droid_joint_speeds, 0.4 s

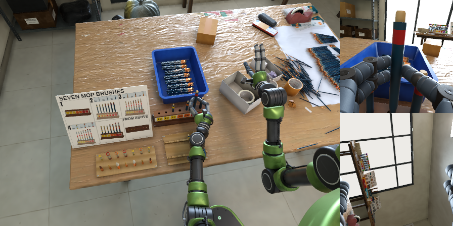R joints 25 5 131 0 -70 0, 598 -462 1159, 88 -41 26, -23 11 97, 126, tips 0 -75 146, 12 74 147, -12 74 147. L joints -38 18 69 97 -21 -8, 657 -227 928, 94 -33 1, -33 -94 -1, 11, tips 0 14 145, 12 -14 146, -12 -14 146. Torso joints 583. Base. Camera 195 296 1912, 41 -32 -85, -57 -82 3

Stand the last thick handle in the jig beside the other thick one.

[0.00, 0.00, 0.00, 0.00, 0.00, 0.00, 0.00, 0.000, 0.000, 0.000, 0.000, 0.000, 0.000, 0.000, 0.000, 0.000, 0.00, 0.09, -0.46, 0.81, -0.12, -0.88, 1.00, 0.000, 0.000, 0.000, 0.000, 0.000, 0.000, 0.000, 0.000, 0.000, 0.000, 0.000, 0.000, 0.000]
